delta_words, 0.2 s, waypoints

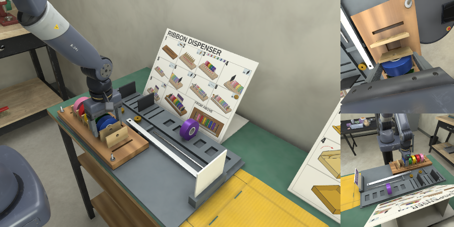R -204 571 657, 0 100 0, -72 0 -70, 83. Base. Camera 637, 1 61 79, 100 -1 0

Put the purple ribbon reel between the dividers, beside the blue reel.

R up 15 away 1 tipaway 0 open 5 B500500500
